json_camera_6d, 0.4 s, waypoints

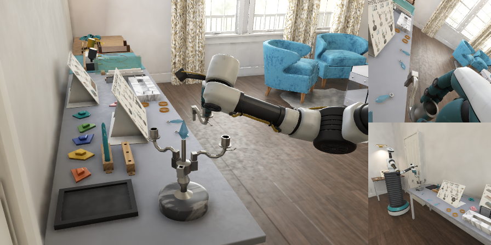R 71 -41 991, -5 77 63, 1 -63 77, 21, tips 15 27 124, 24 63 126, 7 63 125, -10 43 56, -22 42 51. Base. Camera 697, 0 -92 -40
{"arm": {"position": [0.071, -0.041, 0.991], "rotation": [-0.999, -0.048, -0.025, 0.011, -0.633, 0.774], "gripper": 0.021, "thumb": [0.015, 0.027, 0.124], "index": [0.024, 0.063, 0.126], "middle": [0.007, 0.063, 0.125], "ring": [-0.010, 0.043, 0.056], "little": [-0.022, 0.042, 0.051]}, "base": [0.000, 0.000, 0.000]}

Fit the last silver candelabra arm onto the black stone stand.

{"arm": {"position": [0.071, -0.041, 0.991], "rotation": [-0.999, -0.048, -0.026, 0.011, -0.635, 0.773], "gripper": 0.006, "thumb": [0.018, 0.048, 0.118], "index": [0.022, 0.051, 0.122], "middle": [0.006, 0.054, 0.121], "ring": [-0.010, 0.043, 0.056], "little": [-0.022, 0.042, 0.051]}, "base": [0.059, 0.053, -0.097]}
